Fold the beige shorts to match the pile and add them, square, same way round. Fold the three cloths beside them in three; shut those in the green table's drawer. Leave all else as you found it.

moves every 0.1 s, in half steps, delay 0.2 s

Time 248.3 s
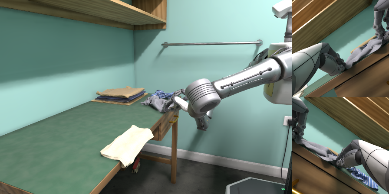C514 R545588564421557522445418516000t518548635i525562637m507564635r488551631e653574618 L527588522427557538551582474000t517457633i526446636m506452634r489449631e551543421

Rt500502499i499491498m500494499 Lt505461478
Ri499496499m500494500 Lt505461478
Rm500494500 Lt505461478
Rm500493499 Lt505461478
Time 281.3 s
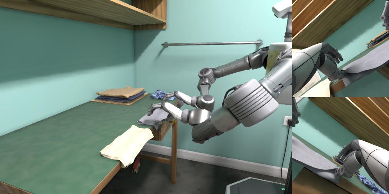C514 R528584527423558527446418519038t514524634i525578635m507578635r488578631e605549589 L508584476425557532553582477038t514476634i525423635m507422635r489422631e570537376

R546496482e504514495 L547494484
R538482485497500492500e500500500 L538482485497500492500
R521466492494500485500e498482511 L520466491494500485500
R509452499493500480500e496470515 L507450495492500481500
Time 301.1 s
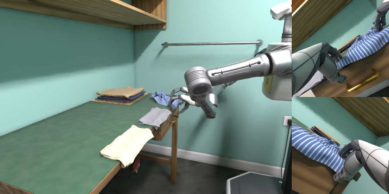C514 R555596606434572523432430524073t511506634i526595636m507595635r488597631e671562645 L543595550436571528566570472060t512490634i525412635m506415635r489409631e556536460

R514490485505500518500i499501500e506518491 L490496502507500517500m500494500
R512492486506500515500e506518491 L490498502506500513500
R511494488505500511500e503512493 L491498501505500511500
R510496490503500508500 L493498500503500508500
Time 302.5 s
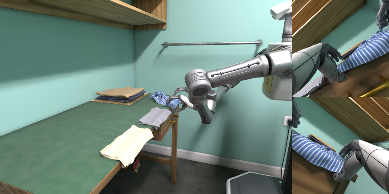C514 R558593603423558527446418519067t512509634i525593636m507592635r488592631e674567643 L539594551425558532553582477055t513485634i525414635m506414635r489413631e557539464

R499502498t501504500i500497500m500495500r500495500 L497502500t501496500i500505500m500505500r500505500
R499504498t501504500i500497500m500495500r500495500 L497502500t501496500i500505500m501505500r500505500
Rt501504500i500496500m500495500r500495500 L497502500t501496500i500505500m501505500r500505500
R499502498t501504500i500496500m500495500r500495500 L499498498t501496500i500505500m500505500r500505500
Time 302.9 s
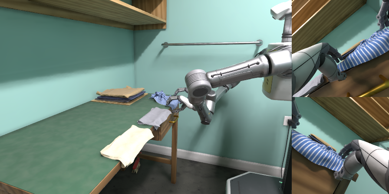C514 R558594603423558527446418519058t513514634i525590636m507585636r488586631e673567643 L538595552425558532553582477044t513481634i525420635m506420635r489419631e557540464

R499502498t501504500i500496500m500495500r500495500 L502492499t501496500i500505500m500505500r500505500
R499504498t501504500i500495500m500495500r500495500 L502490499t501496500i500505500m500505500r500505500
Rt501504501i500495500m500495500r500495500 L502490499t501496500i500505500m500505500r500505500
R502496499t501504501i500494500m500495500r500495500 L505488497t501496500i500505500m500505500r500505500
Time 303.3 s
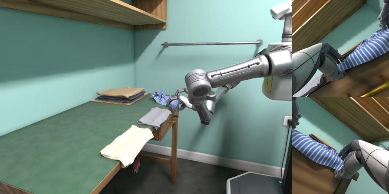C514 R557595603423558527446418519047t513519634i525585636m507579636r488580632e673568642 L538594552425558532553582477033t514476634i525426636m507426635r489426631e557540464

R502490499t501504500i500494500m500495500r500495500 L508486494t501496500i500505500m500505500r500505500
R503490498t501506500i500494500m500495500r500495500 L508486494t501496500i500505500m500505500r500505500
R502490496t501506500i500493500m500495500r500495500 L507486495t501496500i500505500m500505500r500505500
R505488497t500501500i500493500m500495500r500495500 L505488497t501496500i500506500m500505500r500505500
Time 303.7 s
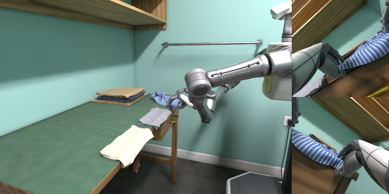C514 R558594603423558527446418519036t514523635i525578636m506573636r488573631e673568642 L539592552425558532553582477022t515471634i525433636m507433635r489432631e557539463

R507486495i500493500m500494500r500495500 L503488498t501496500i500506500m500505500r500505500e498490504
R508486494i500493500m500494500r500494500 L502486499t501496500i500506500m500505500r500505500
R507486495i500493500m500494500r500494500 L502486499t501496500i500506500m500505500r500505500
R505486497t500499500i500493500m500494500r500494500 L497490500t501496500i500506499m500505500r500505500
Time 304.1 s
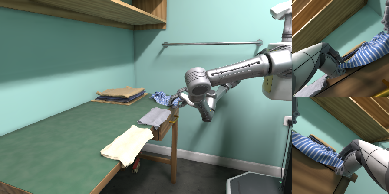C514 R558592602423558527446418519026t514525635i525569636m506566636r488567632e674567643 L540590551425558532553582477011t516466634i525440636m507439635r489438631e557537463

R503486498i500493500m500494500r500494500 L496494501t501496500i500507499m500505500r500505500
R502488499i500493500m500494500r500494500e495492503 L496494501t501496500m500505500r500505500
R500488500i500493499m500494499r500494500e492492503 L497494500t501495500m500505500r500505500
R497490500i500492499m500494500r500494500e491494501 Lt501494500
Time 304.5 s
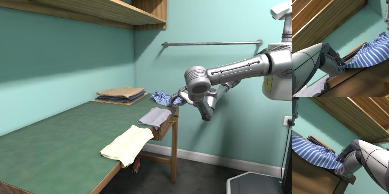C514 R559590602423558527446418519019t514524635i525561636m506558636r488559632e674567643 L539588552425558532553582477000t516463634i525447635m507445636r489445632e556536463

R496492501t501506499i500497499m500499499r500495500 L497498500t501492500
R496494501t503524495i498490496m500495498 Lt502490499
R496496501t501506500i500499500m500498500 Lt502488498
Rt500503501i501499500 Lt502487498i499500500
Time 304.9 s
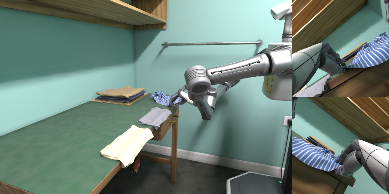C514 R559588602423558527446418519009t515527634i525553635m506553635r488553632e673565644 L539588552425558532553582477000t516463636i525448635m507448636r489449632e556535463

R497498500501500502500t500506499i500499500m500499500 Lt503474491i497509496m499506496
Rt501509498i499497499m500498499 Lt506458480i495519491m499511493
Rt501509498 Lt508448470i493525486m498514491
R497498500t501509498i499497499 Lt507450471
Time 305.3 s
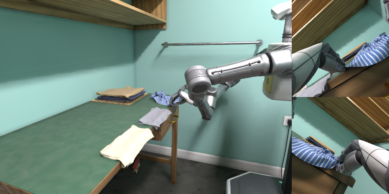C514 R558588602423557527446418519001t516533634i525550634m507551635r488552632e673565644 L539588552425558532553582477000t516461637i524447635m506448636r489449632e556535463

Rt501509498 Lt507453473
Rt501509498 Lt507455474i492527486
Rt501509498 Lt507455474
Rt501509498 Lt507455474
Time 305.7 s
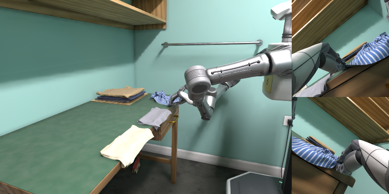C514 R558588602423558527446418519000t516534634i524550634m507550635r488552632e673565644 L539588552425558532553582477000t517456635i526445636m507449635r489449631e556535463

R497496500t501509498 Lt507455474
R499492498t501509498 Lt507455474
R499490498t501509498 Lt507455474
R499490498t501510498 Lt507455474
Rt501510498i499497499 Lt507455474
Rt501511497i499496498m499497498 Lt507455474
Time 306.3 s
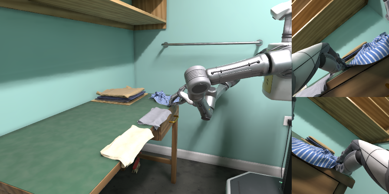C514 R558587602423557527446418519000t516534634i524550634m507551635r488552632e673565644 L538588552425558532553582477000t517456635i526445636m507449635r489449631e556535463

Rt501512497i499495498 Lt507455474
Rt501513496 Lt507455474
Rt501514496i498493497m500496498 Lt507455474
Rt501515495m500495498 Lt507455474
Rt502516495i498492497 Lt507455474
R502496499t502517494 Lt507455474
Rt502519494i497491496m499494497 Lt507455474
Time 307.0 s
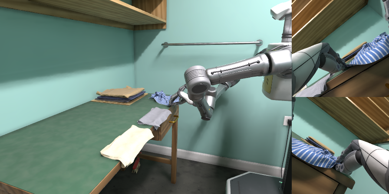C514 R558586602423557527446418519000t516535634i525550634m507552635r488552632e673565644 L538588552425558532553582477000t517456635i526445636m507449635r489449631e556535463

Rt502520494 Lt507455474
R500498497t502522493 Lt507455474
Rt502523492i497491496m500493496 Lt507455474
Rt503524492 Lt507455474
Rt503525491i498489495m499492496 Lt507455474
